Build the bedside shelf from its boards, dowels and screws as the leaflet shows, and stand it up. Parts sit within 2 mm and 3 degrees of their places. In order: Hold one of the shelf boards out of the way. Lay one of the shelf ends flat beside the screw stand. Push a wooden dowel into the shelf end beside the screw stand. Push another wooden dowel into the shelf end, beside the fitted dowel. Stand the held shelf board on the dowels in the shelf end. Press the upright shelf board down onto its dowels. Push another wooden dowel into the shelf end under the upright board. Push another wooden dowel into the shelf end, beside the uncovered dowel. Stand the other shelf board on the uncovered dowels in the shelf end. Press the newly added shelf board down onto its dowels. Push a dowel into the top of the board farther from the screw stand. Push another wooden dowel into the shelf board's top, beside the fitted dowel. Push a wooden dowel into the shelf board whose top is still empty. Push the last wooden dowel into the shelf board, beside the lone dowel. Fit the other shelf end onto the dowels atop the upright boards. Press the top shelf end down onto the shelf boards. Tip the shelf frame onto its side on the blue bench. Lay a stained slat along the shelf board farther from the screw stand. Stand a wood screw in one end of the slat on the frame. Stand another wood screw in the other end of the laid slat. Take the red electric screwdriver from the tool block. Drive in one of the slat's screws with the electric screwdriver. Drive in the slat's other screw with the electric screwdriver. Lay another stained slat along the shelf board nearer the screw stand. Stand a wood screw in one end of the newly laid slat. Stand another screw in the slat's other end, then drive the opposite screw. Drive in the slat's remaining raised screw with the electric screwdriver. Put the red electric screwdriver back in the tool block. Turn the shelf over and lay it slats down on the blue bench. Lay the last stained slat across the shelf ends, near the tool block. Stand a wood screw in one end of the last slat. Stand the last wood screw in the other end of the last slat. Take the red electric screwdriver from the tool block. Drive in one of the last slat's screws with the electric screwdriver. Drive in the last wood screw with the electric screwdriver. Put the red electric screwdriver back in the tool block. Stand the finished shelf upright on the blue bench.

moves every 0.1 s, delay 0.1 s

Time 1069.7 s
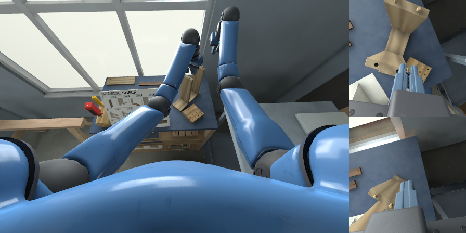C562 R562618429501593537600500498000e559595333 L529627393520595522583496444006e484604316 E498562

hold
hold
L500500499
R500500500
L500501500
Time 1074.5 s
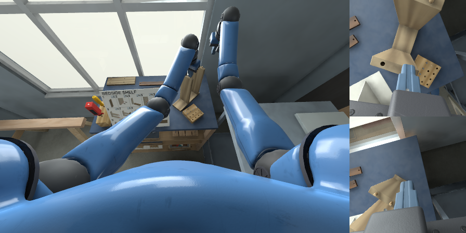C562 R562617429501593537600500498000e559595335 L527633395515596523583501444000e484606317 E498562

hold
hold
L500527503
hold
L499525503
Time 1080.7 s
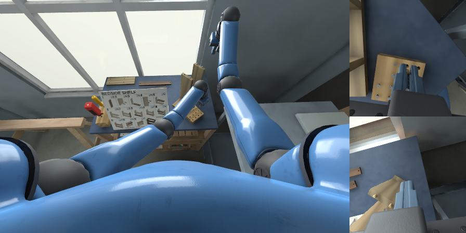C562 R562618429501593537600500498000e558595334 L549679371522596516563498422006e488623298 E498562

L496454510499497497500
L494453509500497497500
L492453510500497497500
L491452511500496497500
L489453512501495496500
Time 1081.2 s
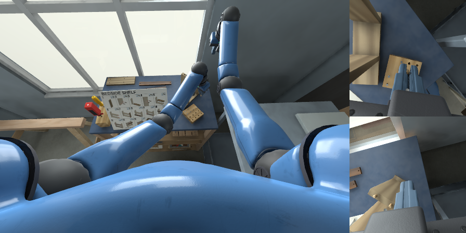C562 R562618429501593537600500498000e558595334 L546652377527595517567494426006e487619303 E498562

L487454515501495496500
L484456518501495496500
L482459521502493496500
L480464526503492497500
L478470531503492498500
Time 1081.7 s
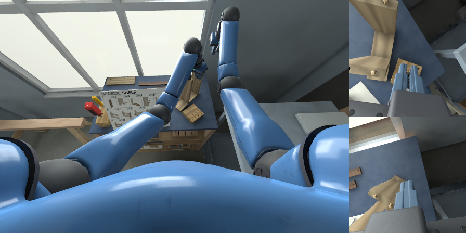C562 R562618429501593537600500498000e558595333 L538628387532592523575490435006e484612310 E498562

L474481535502491499500
L472493535501492502500
L472506524499495507500
L474515511496498510500
L480516499495500510500
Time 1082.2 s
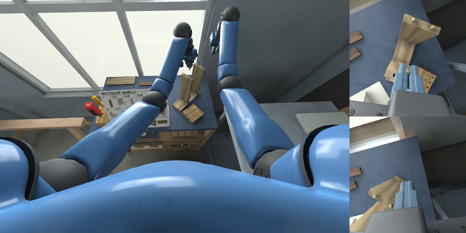C562 R562618429501593537600500498000e559595333 L523624403524593527583495444006e480601319 E498562

L487510493495501508500
L494506494497501505500
L498501497
hold
hold
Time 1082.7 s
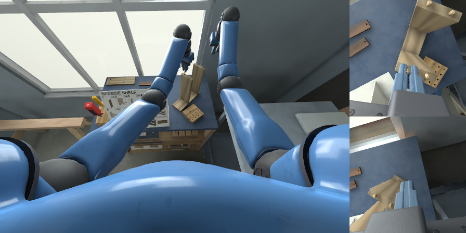C562 R562618429501593537600500498000e558595334 L518628401515597521583500444006e480600320 E498562

L500505501
L500510501499500500500
L500507500
L500502500
L500501500
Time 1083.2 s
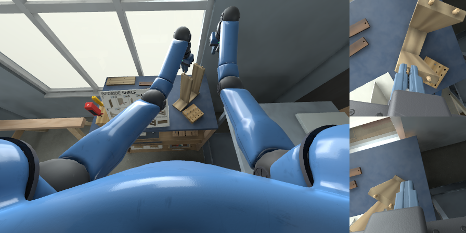C562 R562618429501593537600500498000e558595333 L518631402515597521583500444006e480600320 E498562

L500502500
L500504500
L500506500
L500509500500500500500
L500511500
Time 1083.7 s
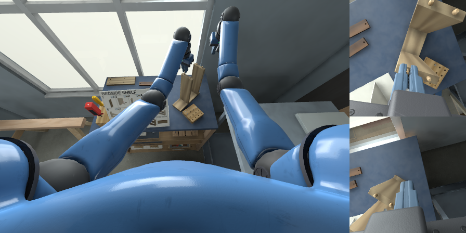C562 R562618429501593537600500498000e559595334 L518631402515597521583500444006e480600321 E498562

L500512500
hold
hold
L500509501
L501506501
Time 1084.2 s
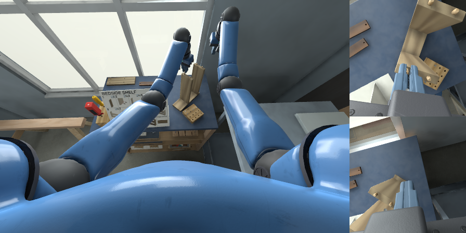C562 R562618429501593537600500498000e559595335 L518631403515596522583500444006e479601321 E498562

L501503501
L501500501
L501501501
L501502501
L500504500
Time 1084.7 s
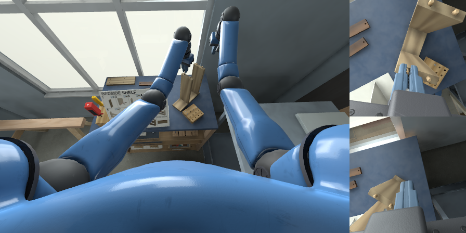C562 R562618429501593537600500498000e558595334 L518631402515597521583500444006e480600320 E498562

L500506500
L500509500
L500511501
L500512501
hold
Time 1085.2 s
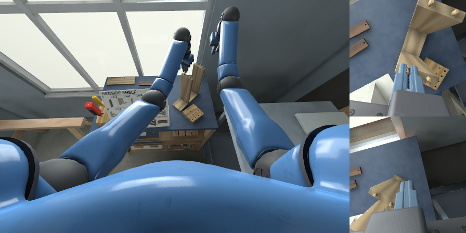C562 R562618429501593537600500498000e559595335 L518631403515596522583500444006e480600321 E498562

hold
L500509500
L500506499
L499503499
L499500499
L499501499
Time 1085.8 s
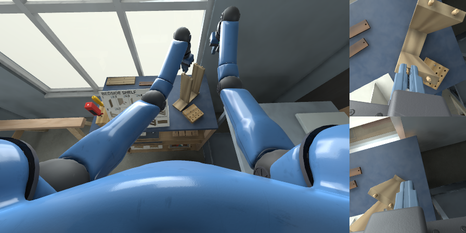C562 R562618429501593537600500498000e558595334 L518631402515597522583500444006e479601320 E498562

L499502499
L499504499
L500506499
L500509499
L500511500
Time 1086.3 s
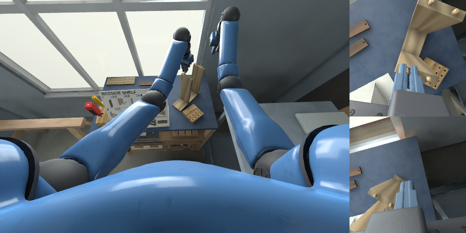C562 R562618429501593537600500498000e558595334 L518631402515596522583500444006e479601320 E498562

L500512500
hold
hold
hold
L500508501
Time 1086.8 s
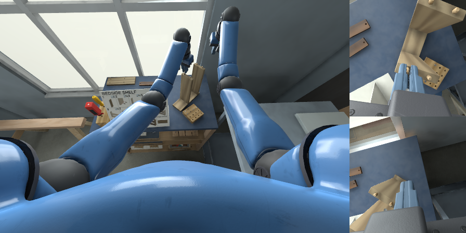C562 R562618429501593537600500498000e559595335 L518631402515596522583500444006e480601321 E498562

L500505502
L500502502
L500500502
hold
L500502501
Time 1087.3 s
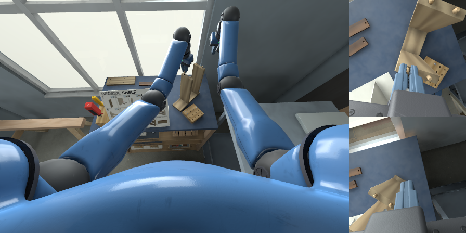C562 R562618429501593537600500498000e558595334 L518631402515597521583499444006e479600320 E498562

L500504501
L500506501
L500508501
L500511501
hold
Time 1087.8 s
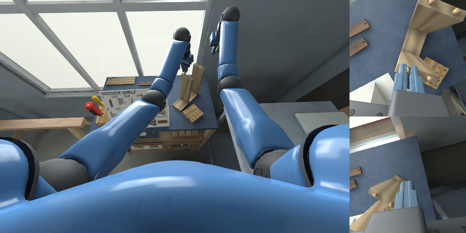C562 R562618429501593537600500498000e559595334 L518631403515597521583500444006e479600321 E498562

hold
L501508501
L501505501
L501502500
L502500500
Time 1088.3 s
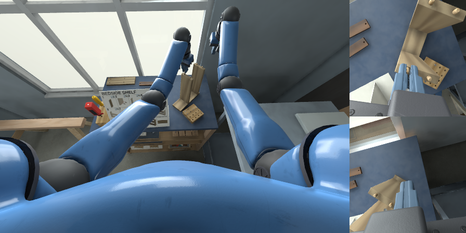C562 R562618429501593537600500498000e559595334 L518631402515597521583500444006e480600320 E498562

hold
L501502500
L501504499
L501506499
L501509500
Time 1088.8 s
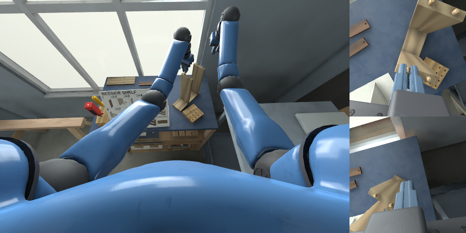C562 R562618429501593537600500498000e559595334 L518631402515597522583500444006e480600320 E498562

L501511500
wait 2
L501512500
hold
L501511500
L501506500
L500500500
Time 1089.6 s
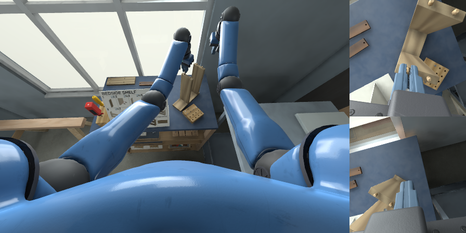C562 R562618429501593537600500498000e559595334 L518631403515596522583500444006e480601321 E498562

L500495500
L500490500
L500491499
hold
hold
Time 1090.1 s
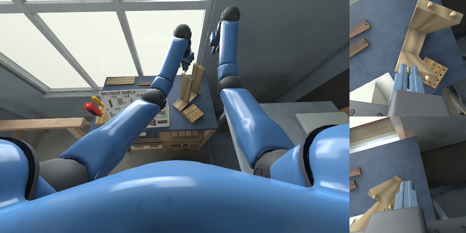C562 R562618429501593537600500498000e558595333 L518628402515597521583500444006e480599320 E498562

hold
L500502500496500503500
L500503500492500506500
L500502499492500507500
L500502498493500507500
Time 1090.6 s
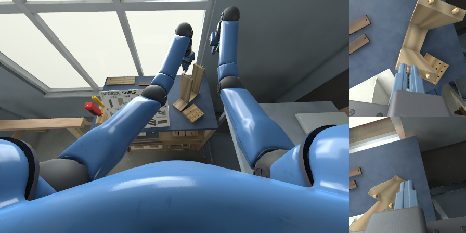C562 R562618429501593537600500498000e559595333 L518629402510598515583500444006e481593322 E498562

hold
L500499498499500501500
hold
hold
L499501500
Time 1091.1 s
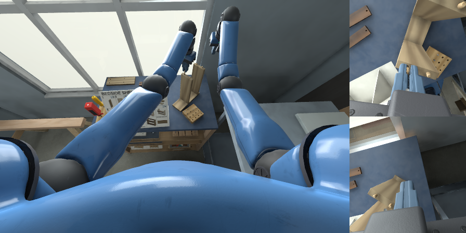C562 R562618429501593537600500498000e558595334 L518630401504600508583502444006e483585325 E498562

L499503500
L500504499
L500504499
L500504499
L500504500
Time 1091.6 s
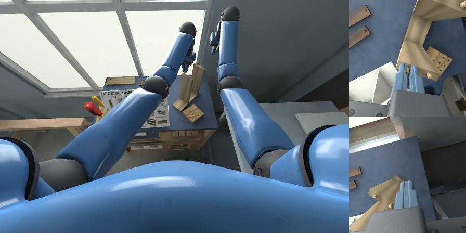C562 R562618429501593537600500498000e558595333 L518631401504600508583501444006e483586324 E498562

L500505500
L499506499
hold
hold
L499502500
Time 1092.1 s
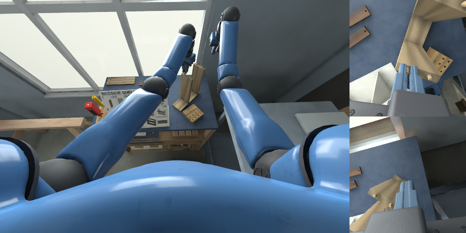C562 R562618429501593537600500498000e558595334 L518633402504600509583502444006e483587325 E498562

L499500500499500500514
L499500500500500500510
hold
hold
L500498499
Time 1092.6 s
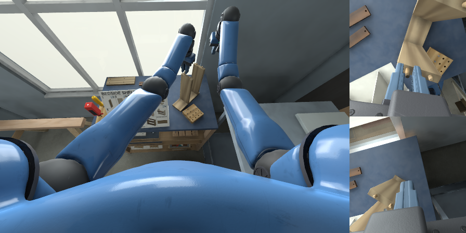C562 R562618429501593537600500498000e558595333 L518633401504600509583501444020e483587324 E498562

L500493498499500500500
L499489497499500499500
hold
L499498499
hold
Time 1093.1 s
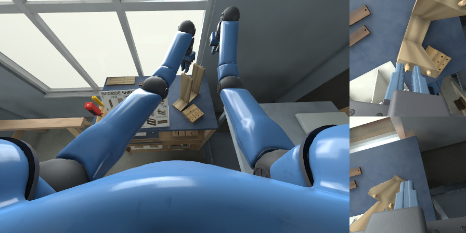C562 R562618429501593537600500498000e558595334 L517630401505600508583500444016e482587324 E498562

L500499500500500500484
hold
hold
hold
hold
hold
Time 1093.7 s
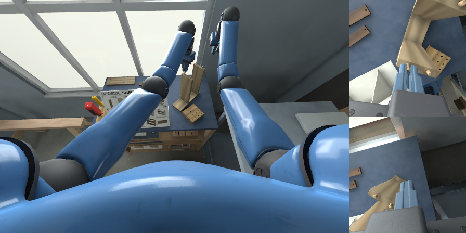C562 R562618429501593537600500498000e558595334 L517630401505600508583500444000e482586324 E498562

L499502500
L500506500
L500509500
L500510500
L500514500
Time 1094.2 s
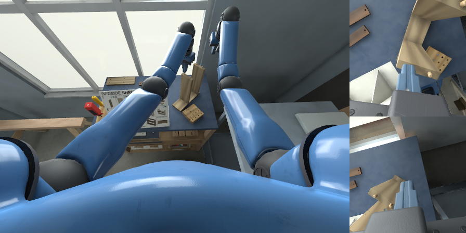C562 R562618429501593537600500498000e559595334 L517631401505600508583500444000e482587325 E498562

L500517501
L500520501
L500523502
L500526502
L500528502
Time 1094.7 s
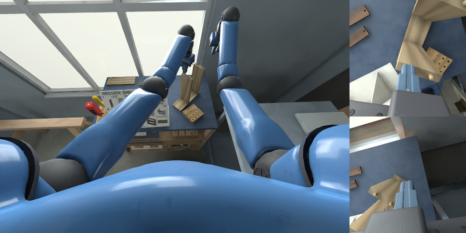C562 R562617429501593537600500498000e559595335 L518634403506599509583500444000e483586326 E498562

L500529502
L500528502
hold
hold
L499517501
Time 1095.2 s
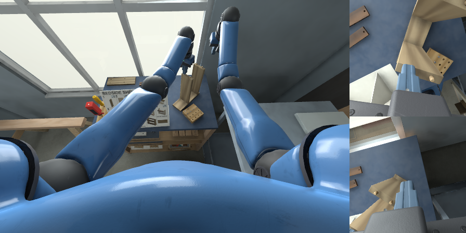C562 R562617429501593538600500498000e559595336 L518635403506599509583501444000e483586327 E498562

L499508500
L500496500
L497486500499501500540
L484483505499502498540
L468488509499502495540
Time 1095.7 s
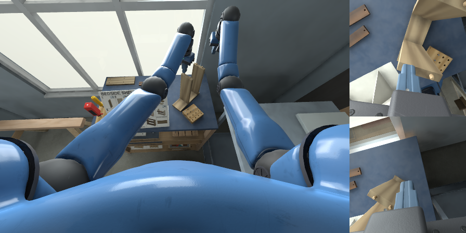C562 R562618428500593537600500498000e558595333 L516631401506600507582499443000e482587323 E498562

L457496512499503493540
L452503515499504493540
L450505516500503493540
L451505515500503493540
L452504512501504493536
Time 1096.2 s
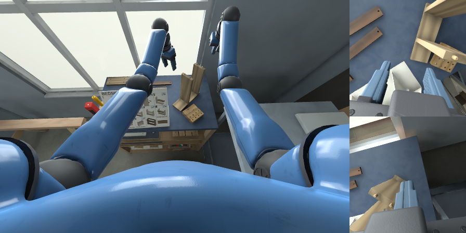C562 R562618429501593537600500498000e559595333 L491631409519598505578488438065e467589329 E498562

L451502509502503493500
L450501506503503493500
L449501505504503493500
L448502504504503493500
L449501503504503493500
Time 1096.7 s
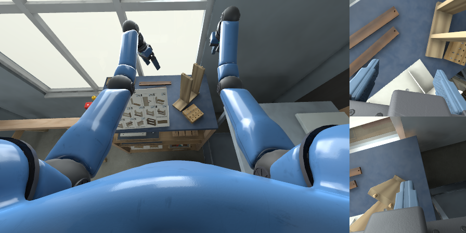C562 R562618429501593537600500498000e558595334 L463632414532594508572481433094e447591331 E498562

L450500501505502493500
L450500500506502494500
L449499497507502494500
L449498496507502494500
L449498494508502495500
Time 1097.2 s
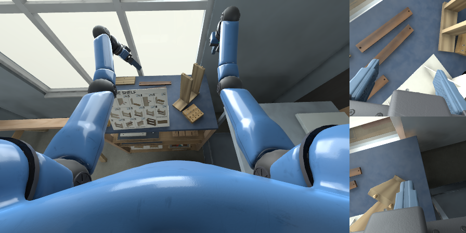C562 R562618429501593537600500498000e558595333 L435632414545588516566480427094e429593328 E498562

L449497493509501495500
L449497491509501496500
L450497489509501496500
L452497487509501496500
L453497486509500497500
